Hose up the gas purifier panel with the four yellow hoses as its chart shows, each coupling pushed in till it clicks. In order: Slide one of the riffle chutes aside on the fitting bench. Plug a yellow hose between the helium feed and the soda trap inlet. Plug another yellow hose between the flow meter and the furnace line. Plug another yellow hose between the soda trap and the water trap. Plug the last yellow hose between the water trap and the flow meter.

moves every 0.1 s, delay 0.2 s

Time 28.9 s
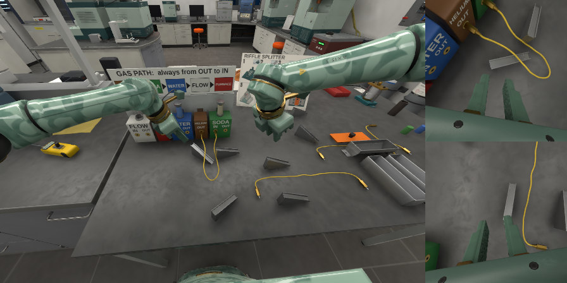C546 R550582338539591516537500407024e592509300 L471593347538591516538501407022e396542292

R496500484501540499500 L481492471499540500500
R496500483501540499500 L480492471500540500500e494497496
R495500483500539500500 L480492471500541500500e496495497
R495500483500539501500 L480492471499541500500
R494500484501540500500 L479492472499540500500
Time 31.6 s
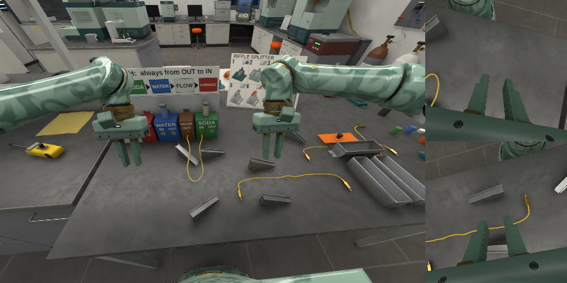C546 R542583316504591458400501493024e602528301 L442583309504591458400500493022e388537285

B500442500
B500441500
B499442499
B499442499
B500443500
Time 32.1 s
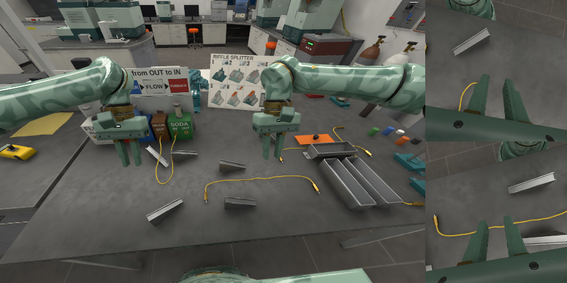C546 R542583316503591458400500493024e601528301 L442583309503591458400500493022e387537285

B500446500
B500450500
B500454500
B499460500
B499466500
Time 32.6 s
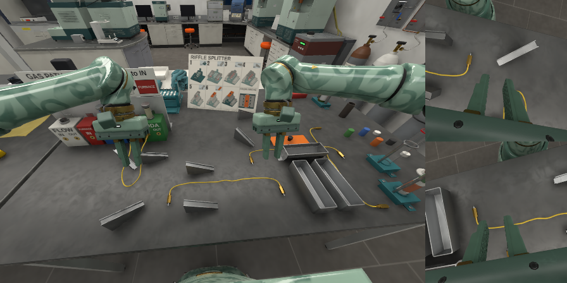C546 R542583316503591458400500493024e601528301 L442582309503591458400500493022e387537285

B500472500
B500479500
B500487500
hold
hold
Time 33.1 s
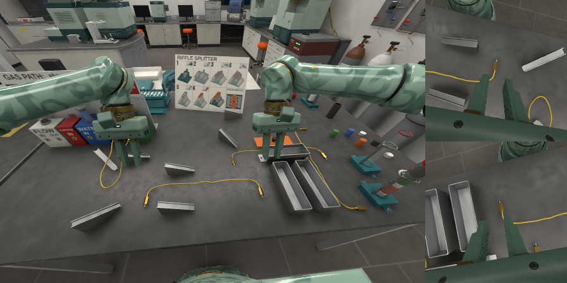C546 R542583316503591458400500493024e601528301 L442582309503591458400500493022e387537285

hold
hold
hold
hold
hold
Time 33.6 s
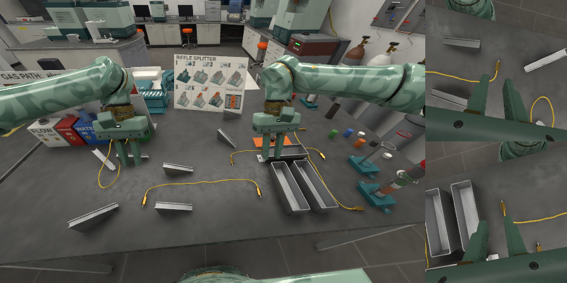C546 R542583316503591458400500493024e601528301 L442583309503591458400500493022e387537285

R499506498 L499506498
R499514496 L499514496
R498525493 L497525493500501500500
R496534491500499500500 L496534491500502500500
R496538490 L496538489
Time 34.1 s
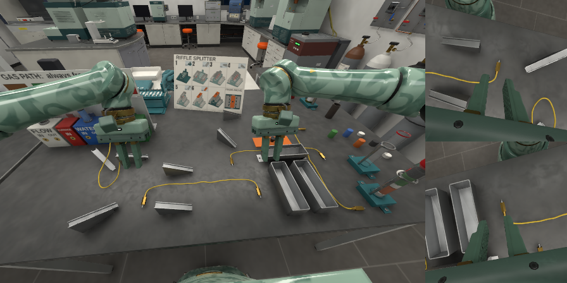C546 R542586316503591458400500493024e601530301 L442586309503590458400500493022e387539285

R496536490 L496537490501501500500
R498527492 L497528492501501500500
R498517495 L498517495500501500500
R499508497 L499508497
L500502499
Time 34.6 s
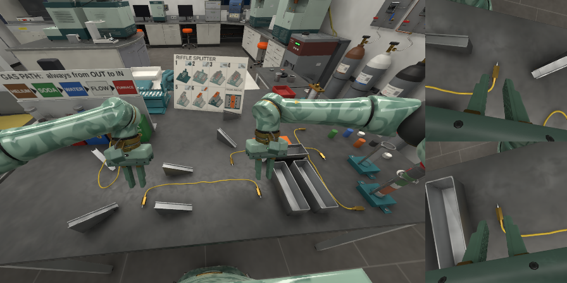C546 R540604311504590458400501492024e601541302 L440604304502591458400500495022e384552281

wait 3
R500500500
hold
L500499500
hold
hold
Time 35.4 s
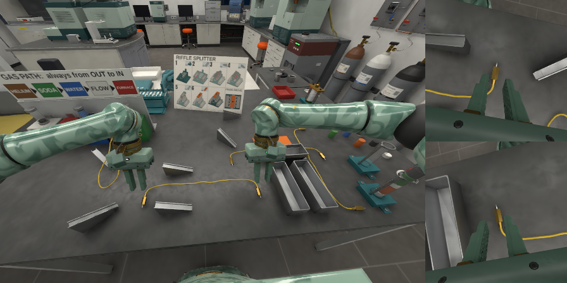C546 R540606311504591458400501492024e601542302 L440606303502591458400500496022e384553280

R500502498 L500502498
R500505497500500501500 L500506496500499500500
R500509496 L499512495500498500500
R500512495 L499516494500498500500
R500515495 L500517494
R500517497 L500517495501499500500
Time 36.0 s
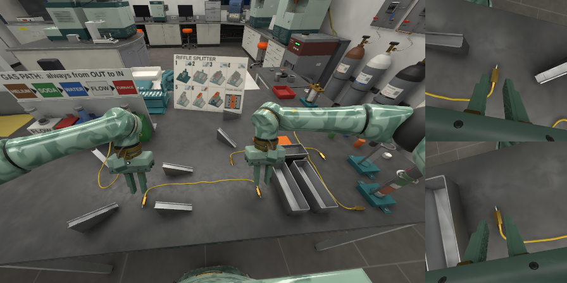C546 R540610310503591458400500492024e601543302 L439610302502590457400500494022e384555279

R500518497 L500518497
R500517497 L500518498
R500513498 L500514498
R500509499 L500509499
hold
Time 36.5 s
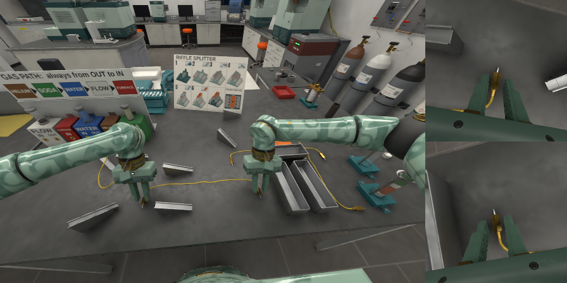C546 R540619308503590458400500492024e601549301 L439620300503591458400500493022e384561277

L501501499
hold
hold
R500500500500501500476 L500499500500500500478
hold
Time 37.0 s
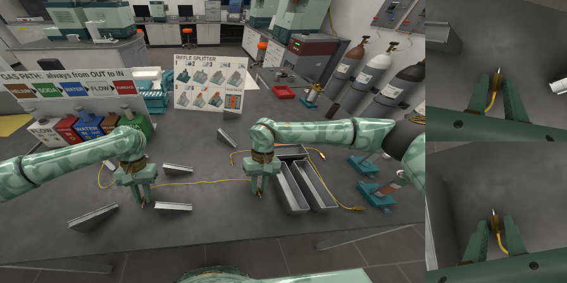C546 R540621308503591458400500492024e601550301 L440622300503591458400500493022e384563277

hold
hold
R501499499 L500498499
R500493499 L500492499
R499483499 L501484500
R498470500 L502471500
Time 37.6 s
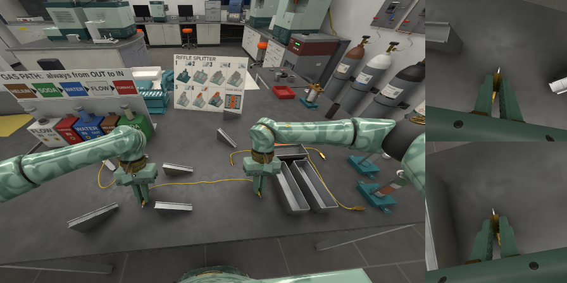C546 R540621308503591458400500493011e601550301 L440622300503591458400500493011e384563277

R497460500500499500500 L503459500
R496454500500498500500 L503454500499498500500
R495454500500495500500 L505454501499495500500
R493459502500486500500 L509458503499487500500
R491464505499477500500 L512464506500477500500
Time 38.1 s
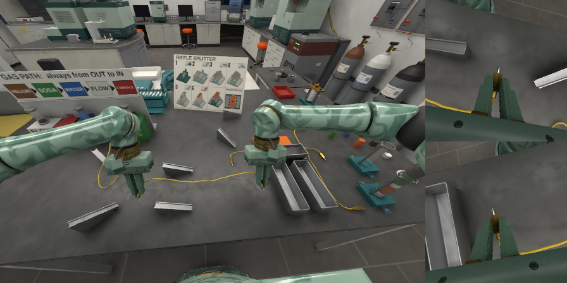C546 R539603308503591458400500492011e602541301 L441604300503591458400500492011e382552279

R489470508499468499500 L515469509500468500500
R488474509500462499500 L518472511500462499500
R489476511500459500500 L517474512500459499500
R491477511500459500500 L514476513500459499500
R493478512500459500500 L511478513500459500500
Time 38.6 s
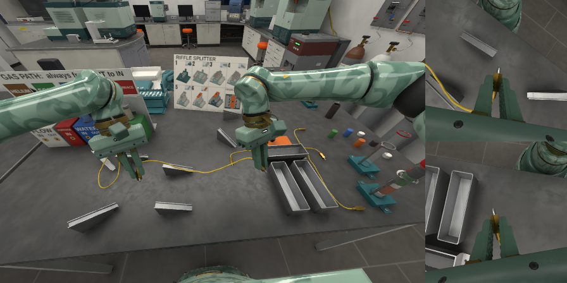C546 R534584311523591464416500446011e589524307 L448585304522591465416500446011e381540278

R495480513500459500500 L508480513500459500500
R497482513500459500500 L505482513500460499500
R498483513500459500500 L503483513500460499500
R498487514500459500500 L501487514500459500500
R499492513500460500500 L498492514500459500500
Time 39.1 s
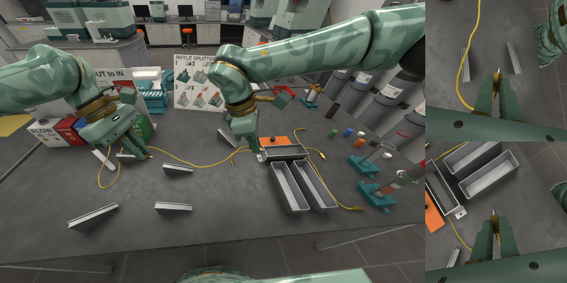C546 R530573318541591491479500402011e576507305 L454573312541591491479500402011e376534272

R500496514500460500500 L496496513500459500500
R501499514500459500500 L494499513500459500500
R501500512500459500500 L493501512500459500500
R500501512499459500500 L493502512500459500500
R499503512499459500500 L493503512500459500500
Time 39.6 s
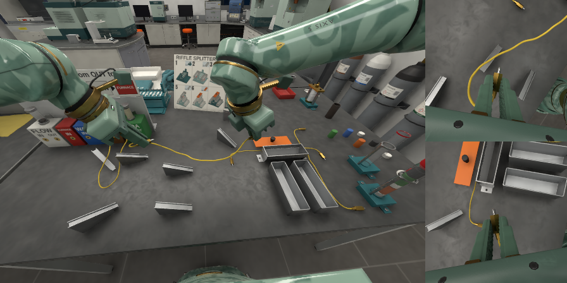C546 R530570326535590524555500416011e578500300 L452570320535591523554500416011e374528268

R499506511500460500500 L493505511500459500500
R499506510500461500500 L493505510500461500500
R498505509500464500500 L493505508500464500500
R499504506500473500500 L494504506500472500500
R499503503500483500500 L496502504500482500500
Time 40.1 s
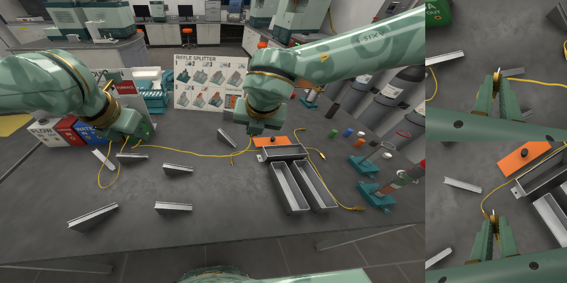C546 R529572332509591541598500479011e592502296 L448572326509591541597500478011e378521272

R499501501500492500500 L498500501500491500500
L499500499
R500499500500500500500
hold
hold
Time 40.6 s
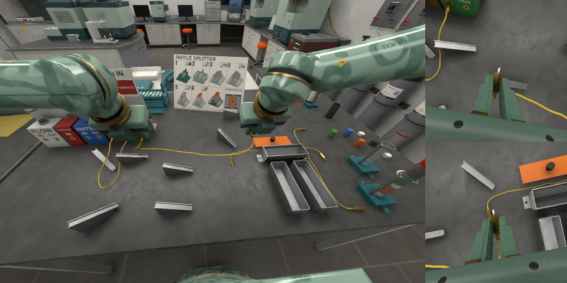C546 R529573334496590542600500508011e599506295 L446573328496591542600500508011e383517276

B500503500
B500507500
B500513500
B500518500
B500523500
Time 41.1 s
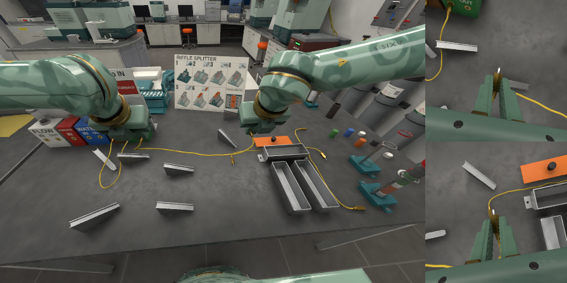C546 R528573335496590542600500508011e599506295 L446573328496591542600500508011e383517276

B500528500
B500533500
B500537500
B500541500
B500545499
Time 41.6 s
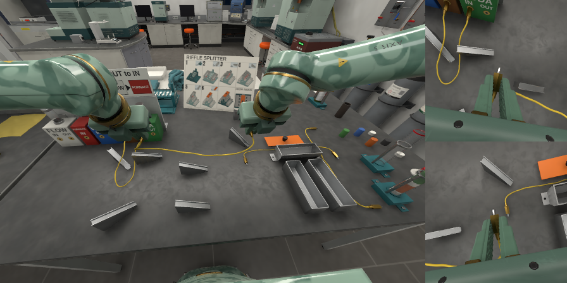C546 R528573335496590542600500508011e600506295 L446573328496591542600500508011e385517276

B500548499
B500551500
B499553500
B499556500
B500558500
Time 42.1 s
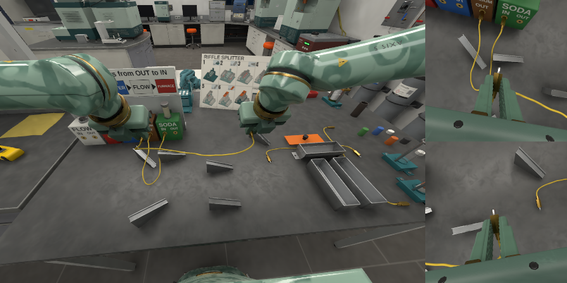C546 R528573335496590542600500508011e601506295 L446573328496591542600500508011e386517276

B500559500
R500500500 B500559500
B500560500
B500560499
B500559499
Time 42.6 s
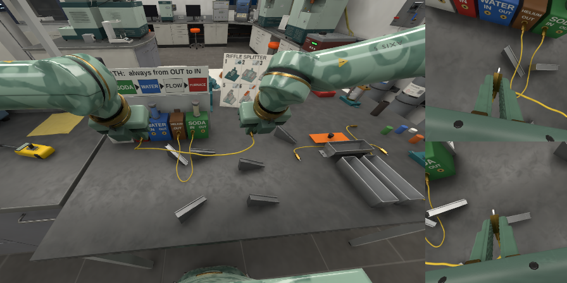C546 R529573335496590542600500508011e602506295 L446573328497591542600500508011e386517276

B500558500
B500557500
B500555500
B500552500
B499549500
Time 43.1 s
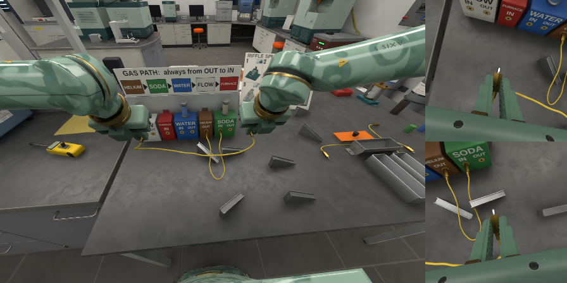C546 R529573335496590542600500508011e602506295 L446573328497591542600500508011e386517276

B499547500
B500543500
B500539500
B500534500
B500530500
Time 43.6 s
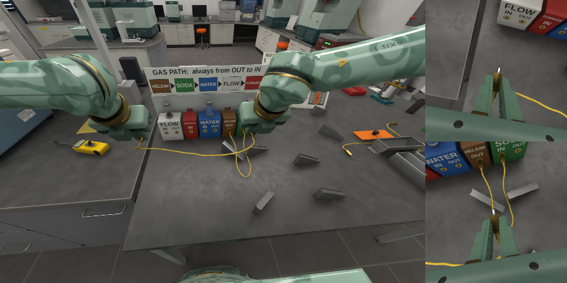C546 R529573335497590543600500508011e601506295 L446573328497591542600500508011e385517276

B500525500
B500520500
B500515500
B500510499
B500505499
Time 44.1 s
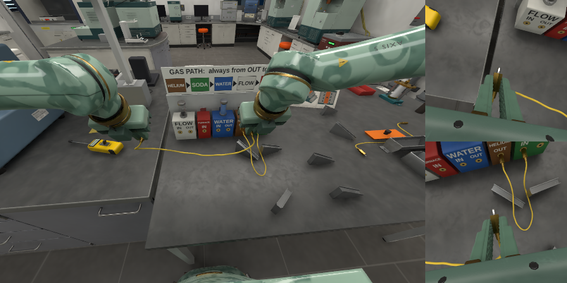C546 R529573335497590542600500508011e600506295 L446573328497591542600500508011e384517276

hold
hold
hold
hold
R494503504 L499502503
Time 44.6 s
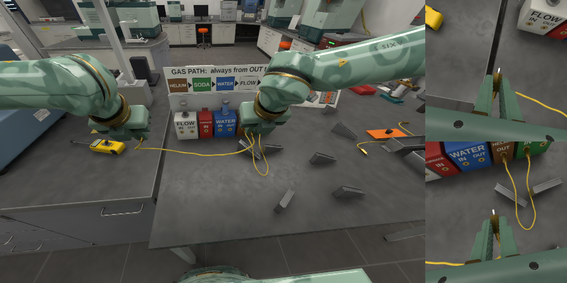C546 R529573335496590542600500508011e598506295 L446573328496591542600500508011e383517276

R487508509 L498506507
R476515517 L496512512
R467520523 L495517517
R462523527 L495519520
R460525529 L495519521
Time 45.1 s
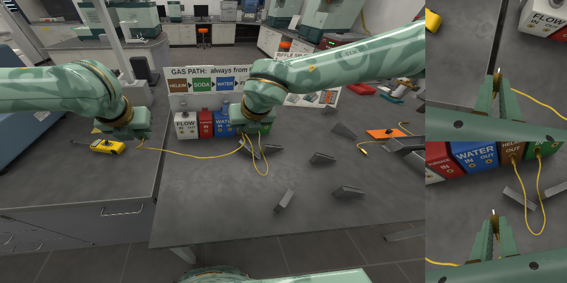C546 R521578340497591542600500508011e592508299 L445577332496591542600500508011e383519277

R459525529 L495519521501499500500
R460525528 L495519521
R464525527 L495518519
R469525525500499500500 L496515516500500499500
R479525521 L498509510
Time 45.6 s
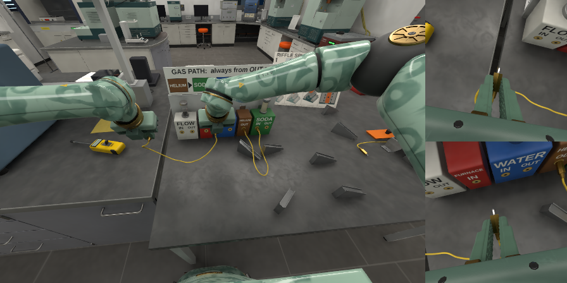C546 R499592356497591542600500508011e568518311 L442588344496591542600501509011e385527282

R488525517 L499504504
R496519511 L500501501
R499511506
R500505503
hold
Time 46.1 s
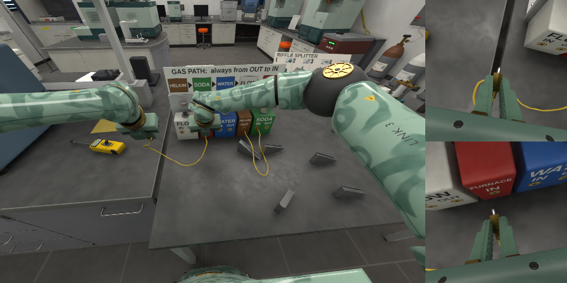C546 R491605366497591541600500508011e554530313 L441592348497591542600500509011e386531283

hold
hold
R501500503
R502502507
R502505508501501500500
R502507507
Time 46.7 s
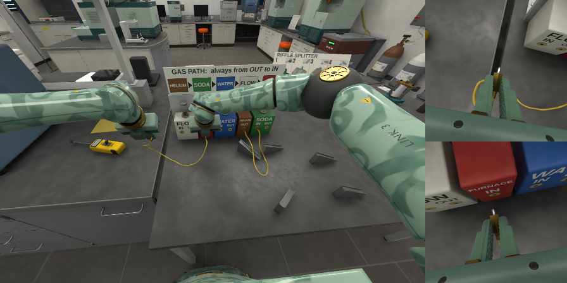C546 R491606367497591541600500508011e554532313 L441592348497591542600500509011e386531283

R502507506
R501506504
R500504504
R500501504
R500499506
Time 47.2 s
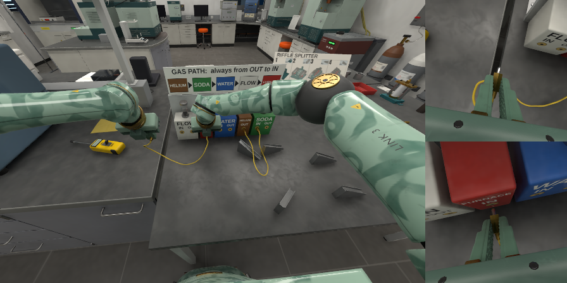C546 R492609371497591542600500507011e552535314 L441592348497591542600500509011e386531283

R500499509
R500499511
R500500513502500500500
R500500516
R500500518504499501500
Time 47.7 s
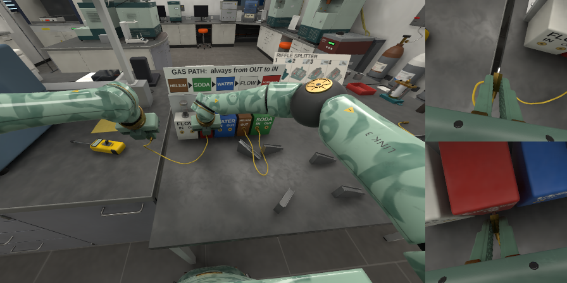C546 R492610374497591541600500507011e550537314 L441592348497591542600500509011e386531284

hold
R500500514
hold
R500500514504500500500
hold
R500500512503500500500
R500500510
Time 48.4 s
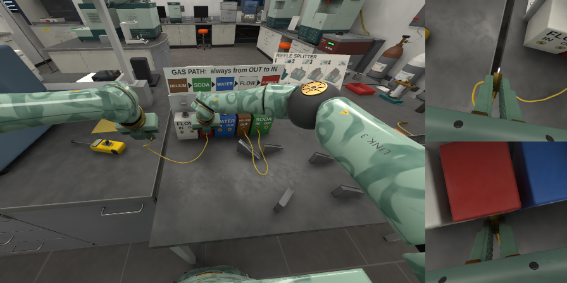C545 R491610376497591541600500508011e549538315 L441592348496590542600500509011e386531284

R500500506502500500500
R500499502501500500500
R500499500
R500499498
hold
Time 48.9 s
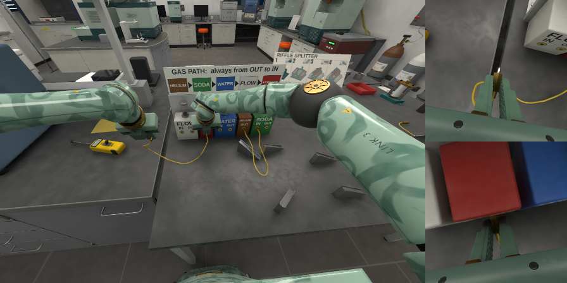C546 R492610375497591541600500507011e550537313 L441592348497591542600500509011e386531283

R500499498500500500500
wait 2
R500499498500500500508
R500499498500500500510
R500499499
R501498500
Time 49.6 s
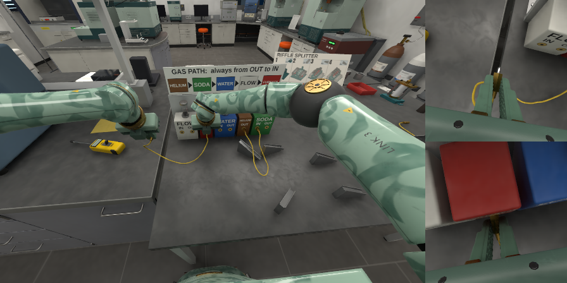C546 R492610375497591541600500508011e550537313 L441592348497591542600500509011e386531283

R501494498
R501488496
R504481493 L503499500
R508476489500500500503 L506500502
R519475486 L514502504
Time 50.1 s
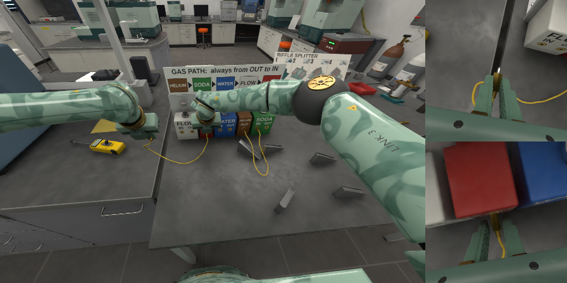C546 R492607374497591541600500508021e551535313 L441592348497591542600500509011e386531283

R530478484 L523503507
R540481482 L529504510
R545483480500500500500 L533505510
R547483480 L534504510
R547483480 L534504511
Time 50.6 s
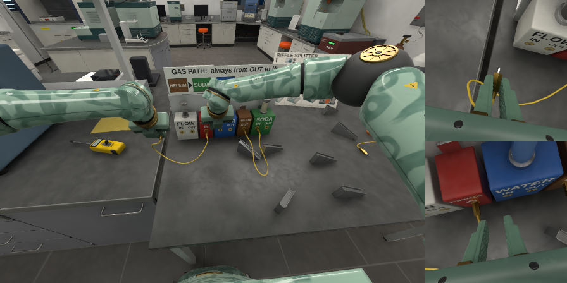C546 R504595366497591542600500508024e567523312 L450594352496591542600500509011e394531289

R547483480499500500500 L534505511
R545483481 L533506511
R540485483 L529508511
R532488486 L523511512
R520493491 L513516512500501499500
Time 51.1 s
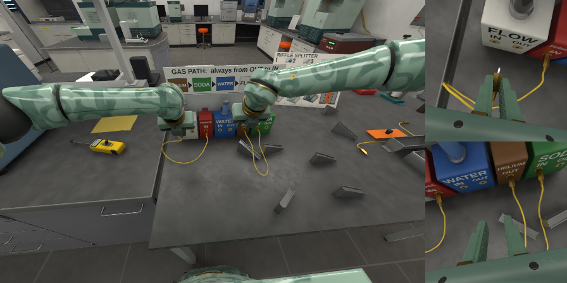C546 R529586355496590543600501508024e593515302 L469597358496591542600500509011e411533299

R510497496 L505518511
R504499498 L501516508500500500500
R501499499500499500500 L499510505
L500504502
R500500499500500500500
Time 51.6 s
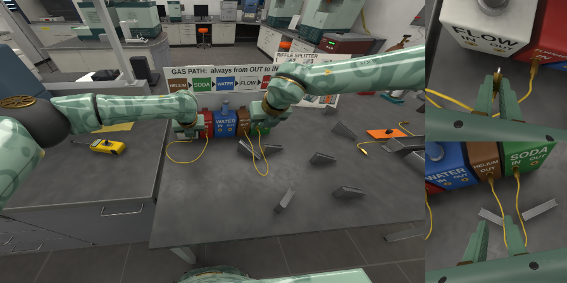C546 R540582351496591542600500508024e603513295 L476605364497591542600500508011e420540302

hold
hold
L498501503
L497502506499501500500
L498505508
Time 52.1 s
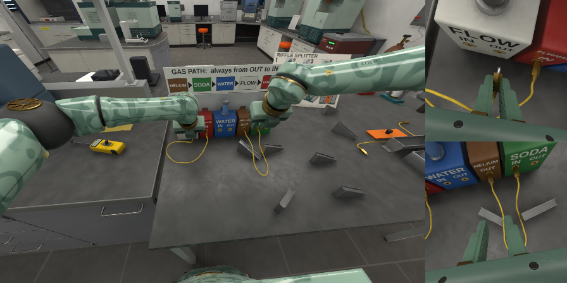C546 R540582351496591542600500509024e603513295 L475607365496591542600500508011e420541302

L498507508
L498507506
L499506504
L499504503
L500501504
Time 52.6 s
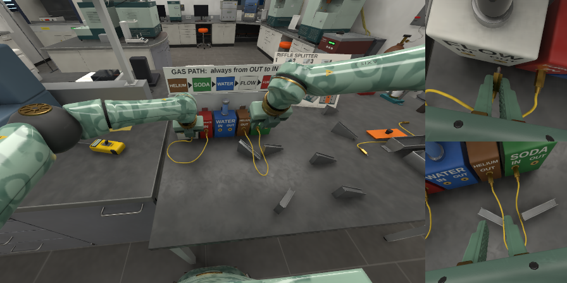C546 R540582351496591542600500509024e603513295 L474610369497591541600500507011e422544302

L500499506
L499499509
L499500510501500499500
L499500512502500500500
L498500515503500500500
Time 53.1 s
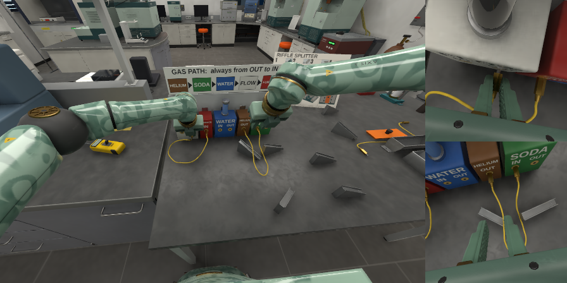C546 R540582351496591542600500509024e603513296 L474611373497592540600500507011e424545303

L498500517504499500500
L498500515
hold
hold
hold
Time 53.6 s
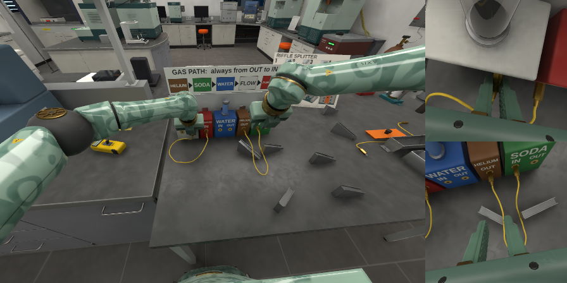C545 R540582352496590543600500509024e603513296 L474611375497591540600500508011e426546304

L499499509503500500500
L499499505502500500500e498496500
L499499502501501500500e497495500
R500500501 L500499499
L500499498500500499500
hold
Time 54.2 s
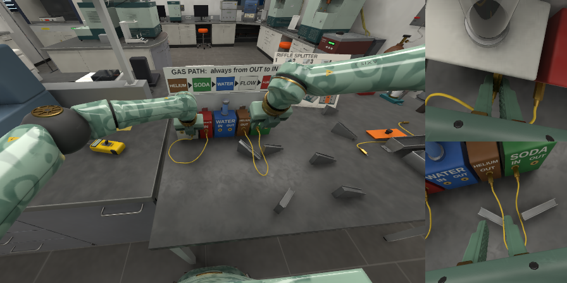C546 R540582351496591542600500509024e603513295 L474611374497591540600500507011e425545303

L500499498500500500500
hold
L500499498500500500509
hold
L500499499500500500511
hold
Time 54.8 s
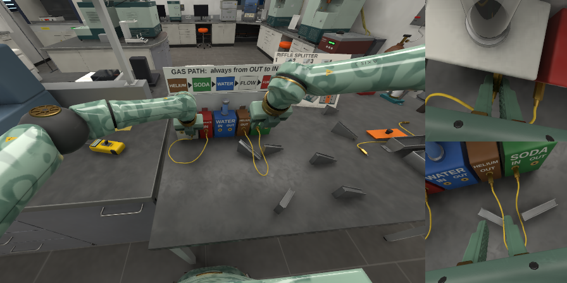C546 R539582351496591542600500509024e603513295 L474611374497591541600500507011e425545303

L500498499
L500492498
R499500499 L499485495
R495499495500502500500 L496478490500502500500
R488499489500506500500 L491475486500505500500
